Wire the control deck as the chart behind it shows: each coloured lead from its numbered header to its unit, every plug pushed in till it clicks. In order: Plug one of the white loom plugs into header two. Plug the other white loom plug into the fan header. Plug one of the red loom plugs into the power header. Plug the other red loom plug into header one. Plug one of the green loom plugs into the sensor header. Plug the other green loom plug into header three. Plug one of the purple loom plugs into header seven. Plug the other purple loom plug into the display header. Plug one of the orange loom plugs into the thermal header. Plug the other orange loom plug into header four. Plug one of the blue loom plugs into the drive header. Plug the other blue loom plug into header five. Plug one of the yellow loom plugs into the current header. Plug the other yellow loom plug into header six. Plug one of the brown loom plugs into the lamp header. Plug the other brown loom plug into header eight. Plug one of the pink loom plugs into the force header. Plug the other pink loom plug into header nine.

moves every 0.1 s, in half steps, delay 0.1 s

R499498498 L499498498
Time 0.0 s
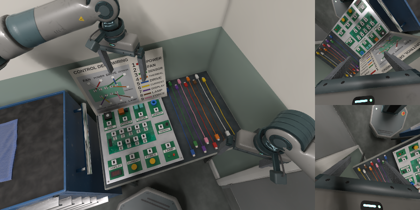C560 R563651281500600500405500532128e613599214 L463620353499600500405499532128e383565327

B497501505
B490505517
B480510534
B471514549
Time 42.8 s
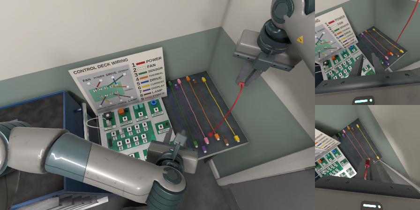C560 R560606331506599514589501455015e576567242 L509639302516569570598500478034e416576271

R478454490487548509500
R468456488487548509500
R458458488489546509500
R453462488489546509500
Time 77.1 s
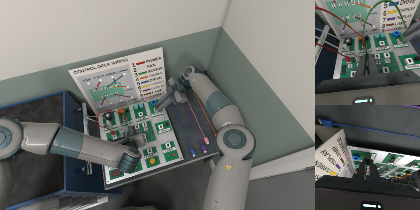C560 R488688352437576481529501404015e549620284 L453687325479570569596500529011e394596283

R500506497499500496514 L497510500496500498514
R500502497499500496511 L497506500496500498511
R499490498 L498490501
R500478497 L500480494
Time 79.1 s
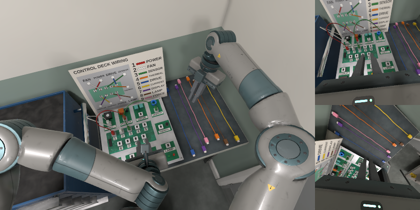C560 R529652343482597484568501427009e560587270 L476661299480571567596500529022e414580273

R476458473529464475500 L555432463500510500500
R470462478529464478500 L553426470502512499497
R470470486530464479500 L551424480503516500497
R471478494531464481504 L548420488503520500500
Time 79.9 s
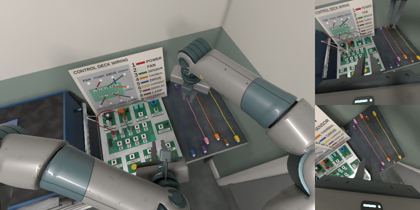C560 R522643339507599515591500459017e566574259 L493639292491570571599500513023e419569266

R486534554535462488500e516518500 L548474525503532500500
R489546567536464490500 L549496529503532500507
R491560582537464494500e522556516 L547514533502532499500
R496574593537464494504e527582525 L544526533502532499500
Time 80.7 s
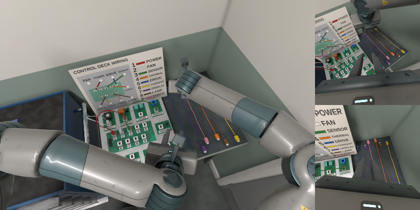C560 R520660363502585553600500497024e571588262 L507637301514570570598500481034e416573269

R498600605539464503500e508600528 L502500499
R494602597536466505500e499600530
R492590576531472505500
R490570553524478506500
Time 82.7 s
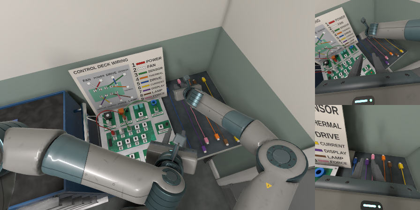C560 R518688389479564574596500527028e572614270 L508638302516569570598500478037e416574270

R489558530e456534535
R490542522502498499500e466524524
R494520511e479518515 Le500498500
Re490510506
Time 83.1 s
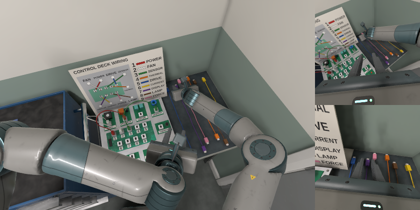C560 R516697394478564573596500528028e566618274 L508639302516569570598500478037e416575270

hold
hold
R497498497
R497498497500500500472
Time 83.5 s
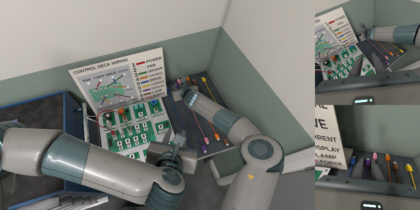C560 R516698395478564574596500528028e565620275 L508638302516569570598500478037e416574269

hold
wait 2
R497494497
R498480494499500498500
R501462489
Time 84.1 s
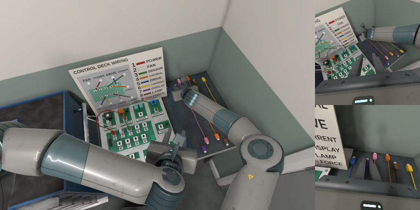C560 R516698395478564574596500529015e565620275 L508638302516569570598500478037e416574269

R505436472493502498500
R512420455490502498500
R518408435483504496500e540442463
R522404418479504494500
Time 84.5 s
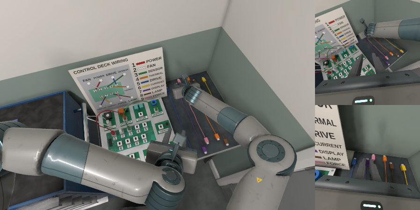C560 R518689391480566572596500528015e567614273 L508638302516569570598500478037e416574269

R525402407476504494500
R527402400476506494500
R529402399476506494500
R529402399474508494500
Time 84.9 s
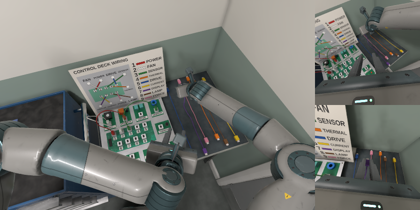C560 R522674377484575564597500525015e575604265 L508638302516569570598500478037e416574270

R531402399474510494500e526438451
R533402400474512494500e520440453
R534402402474512494500e518440453
R534402402473514497500e515446456
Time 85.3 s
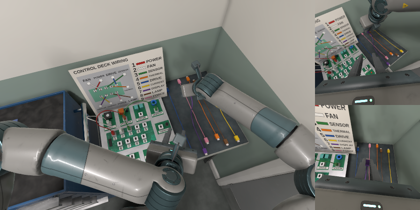C560 R527659362489583555598500519015e581594256 L508638302516569570598500478037e416574270

R537402402473516497500e512448455
R536402401473516497500e509450458
R537402402473518497500
R535400403473518497500
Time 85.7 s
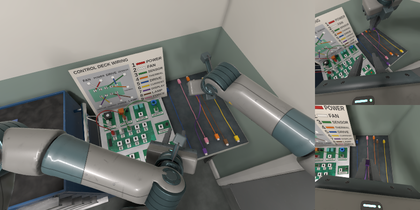C560 R533644347495590544599500511015e584585248 L508638302516569570598500478037e416574270

R535400409475520498500
R533400416477522498500
R528400431480524499500
R522402446484524500500e481452484
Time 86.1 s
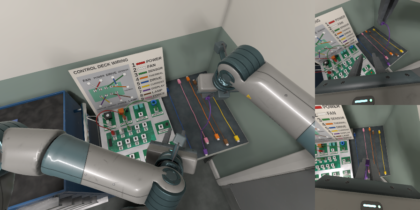C560 R539629334500594533600500501015e585579241 L508638302516569570598500478037e416574270

R520410465487528500500
R521422479487534500500
R522432486486540502500
R526440491486544502500
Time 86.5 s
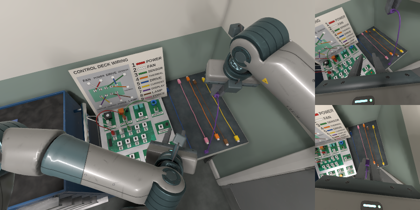C560 R543616328504597525599500485015e582571239 L508638302516569570598500478037e416574270

R523444490484546503500
R520446493485548505500
R512448492485548505500
R508450493487548506500
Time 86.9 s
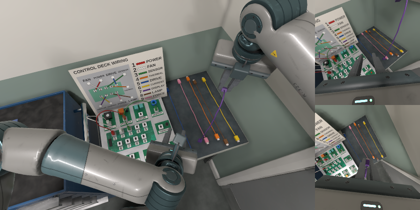C560 R547607328506599516592500461015e576566242 L508638302516569570598500478037e416574270

R499452493487548506500
R493454495488548508500
R486456496488548508500
R482460497489548509500
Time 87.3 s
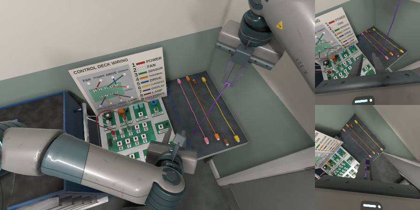C560 R547600327505600507579500438015e569562245 L508638302516569570598500478037e416574270

R475462498489546509500e448480529
R470464496491546511500e450484528
R468466496491548511500e453486525
R465466496492548512500
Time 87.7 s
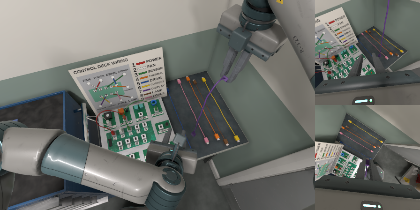C560 R544594327501600500560500420015e562559249 L508638302516569570598500478037e416574270

R464470495493548514500
R464472492493548514500
R465474488495548515500
R466476485495548515500
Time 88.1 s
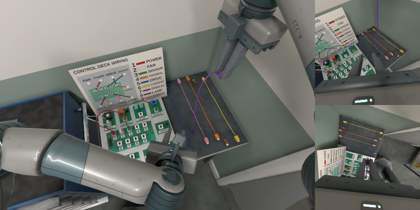C560 R539590327493600497537500407015e557557251 L508638302516569570598500478037e416574270

R470478481496546517500
R473482478497546515500
R476484476497548515500
R479484473500548516500
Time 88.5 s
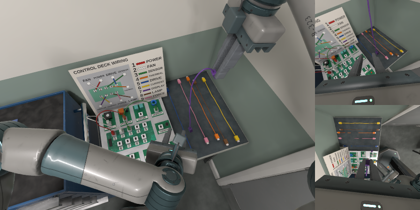C560 R534587324484599498512500401015e558556249 L508638302516569570598500478037e416574270

R484486472500544516500
R486488472500538513500
R490492477501530510500
R491494484501522507500
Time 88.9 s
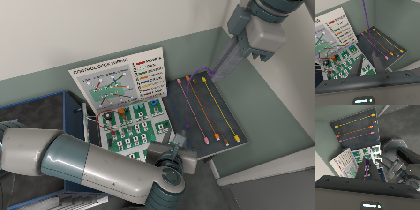C560 R532585320477597503489500401015e563555243 L508638302516569570598500478037e416574270

R494496490
R496496493500506503500
hold
hold
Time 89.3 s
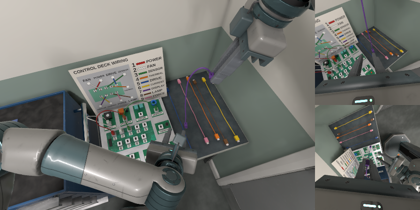C560 R532585319475597505481500402015e566555240 L508638302516569570598500478037e416574270

hold
hold
hold
hold
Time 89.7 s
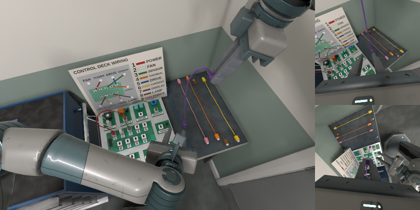C560 R532585319475597505481500402015e566555240 L508638302516569570598500478037e416574270

R496498495
hold
hold
hold
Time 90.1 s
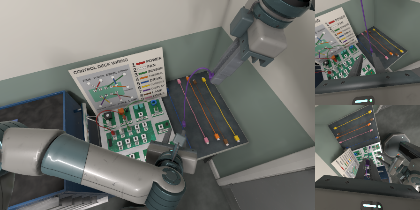C560 R531585319475597505481500402015e566555240 L508638302516569570598500478037e416574270

hold
hold
hold
hold
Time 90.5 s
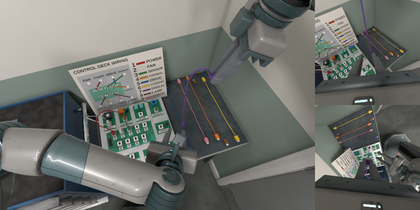C560 R531585319475597505481500402015e567555240 L508638302516569570598500478037e416574270

hold
hold
hold
hold
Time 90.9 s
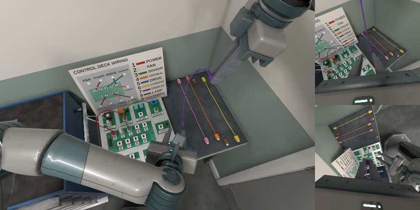C560 R531585319475597505481500402015e567555240 L508638302516569570598500478037e416574270

hold
R508498488 L503514503500498500500
R521498479e515500484 L509532511500494500500
R530498471e521502479 L519558518500490500500
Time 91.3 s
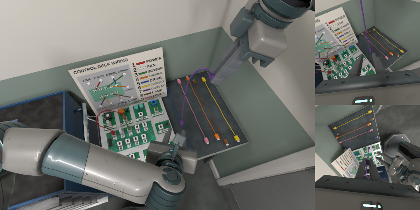C560 R532585318475597505481500402015e567555240 L508639302515569570598500479037e416574270

R532498473 L525576526500488500500
R521498479 L524574524500488500500
L518558521500490500500
L509534511
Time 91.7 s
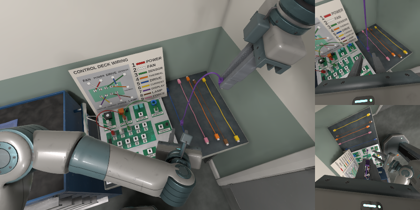C560 R537585315474597505481500402015e570555236 L512650306511570571599500485037e422581271

hold
hold
L500500497
hold
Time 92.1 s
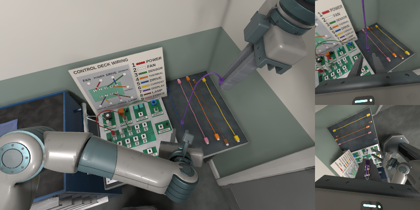C560 R537585314475597505481500402015e571555235 L513654307509570571599500487037e425584271

hold
L500502513
L502508527
L507514544
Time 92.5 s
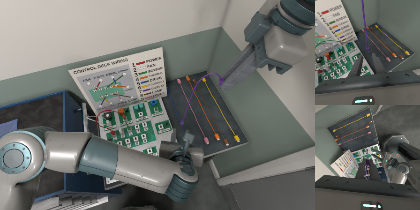C560 R537585314475597505481500402015e571555236 L514654308509570571599500487037e426584271

L509516553
L508514549
L506510537
L503504521
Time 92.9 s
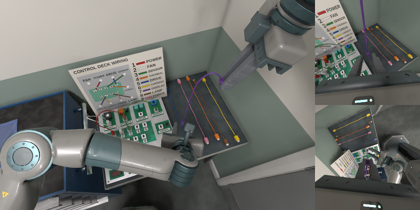C560 R537585314475597505481500402015e571555236 L515657316509570571599500487037e426588272

hold
hold
hold
L499498498500500500463
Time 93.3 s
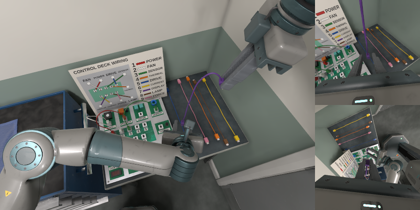C560 R537585314475597505481500402015e571555235 L515657318510570571599500487037e426589273

hold
L497498497
hold
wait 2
R482514492501498502500 L478498487502496499500
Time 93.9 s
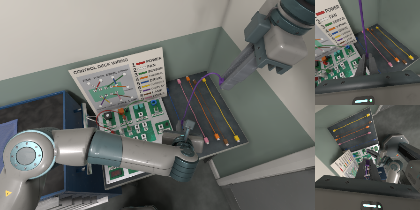C560 R537585314475597505481500402015e571555235 L515657318509570571599500487011e426589273

R465536488502494506500e528530502 L457500471500492500500
R440564480502488511500e547550502 L424500449500486500500e466476503
R422586474503482516500e554562504 L399502432497480500500e456468504
R409600471503480519500 L381502420497476500500
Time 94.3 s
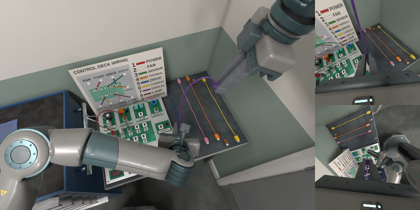C560 R532591313472596505485500401015e576561235 L509658314507569572600500491011e421586273

R402608469501480520500 L373504414497474500500
R397610467501480520500 L370504414497474503500
R397610467500478521500 L369506415497474503500
R399610466500478521500 L368512418497474503500
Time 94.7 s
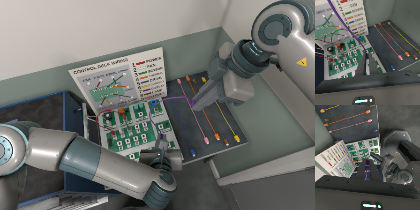C560 R517608309462593502496500400015e583570236 L490658301498570571600499503011e413581274

R399612469500478521500 L365516421497474503500e453484506
R399612471499480520500 L363524428497474503500e456492507
R398614474499480520500e500546540 L363532436498476501500e454500511
R398614477499480520500 L365548450498478501500e449516518
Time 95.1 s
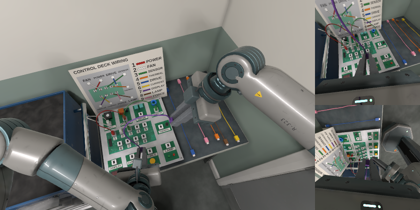C560 R503624305454589497506500400015e585576239 L472661290490571570599499515011e407579275

R399614481497482518500 L368564466498480501500e447532525
R399614487499482517500 L373582485497482500500e441548530
R398614493497484515500 L385590499497486500500
R398616501499484514500 L409578505498490501500
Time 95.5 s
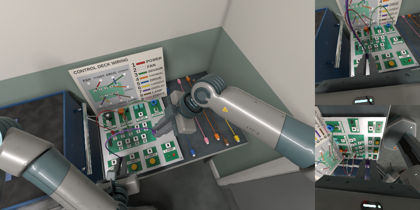C560 R488642302446584491516500401015e583582247 L451670284483571568597499525011e399583278

R399616508498486513500 L436558505498494501500
R401614520499488511500 L463532500
R403612528498492510500 L482514500
R404612536499492508500
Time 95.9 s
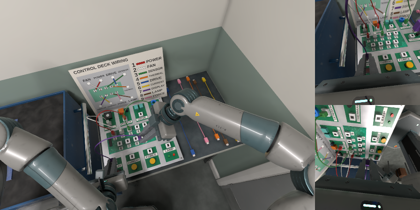C560 R472660303442580485525499403015e576590259 L440680285480572567596500529011e392590281

R406608539499494508500
R422588533
R444564524501498504500
R468536515
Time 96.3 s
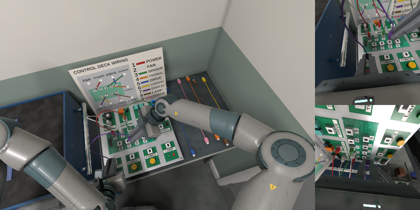C560 R458677308439577481529499404015e564600272 L439681286480572567596500529011e392591282

hold
R493504501
hold
hold
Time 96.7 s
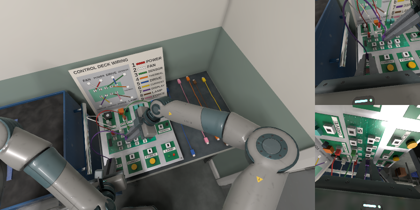C560 R454682310438577481529500404015e561603275 L439681285480572567596500529011e392591282

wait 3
R499498498
R500500500
hold
hold
R499498498
hold
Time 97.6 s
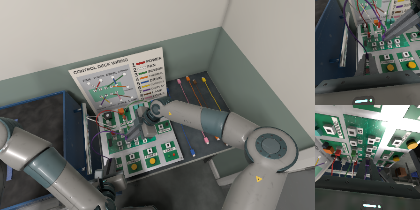C560 R455682311438577481529500404015e561603275 L439681286480572567596500529011e392591282

hold
R496506495 L497508497
R496514495 L499516496
R496522495 L500522497
R497522497 L499522498
R497520497 L499520498
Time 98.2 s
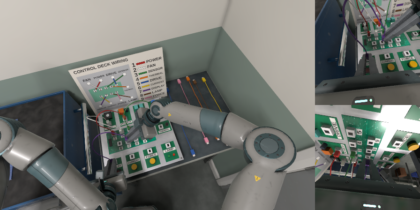C560 R454684310439577481529500404015e561604275 L439683285480572567596500529011e393593282

R497516497 L499518498
R497516497 L497518497
R499516498 L499518498e503512503
R499520498 L499520498
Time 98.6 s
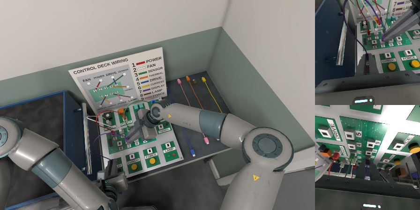C560 R454686310438576482529500404015e561606276 L439686286479571567596500530011e394595283

R499522498 L500522497
hold
hold
hold
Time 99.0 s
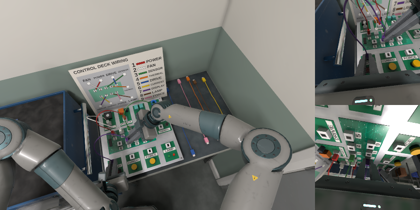C560 R454688310438576481529500404015e561608276 L439687286479570568596500530011e395596283

R500508497500500497514 L497508497496500498515
R500502497500500497511 L497504497496500498511
R496492498 L497500497
R500480497 L499486496
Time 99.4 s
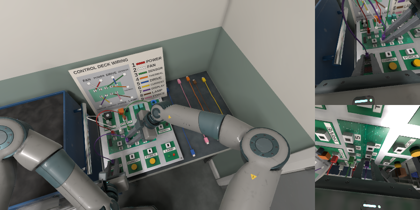C560 R454689310438576481529500404026e561608276 L439688286479571567595500530022e395597283

R513470500 L502476487
R530456504502498499496 L506468476
R556434507503492492500 L515458463
R579414506505484485494 L526448454e537462484
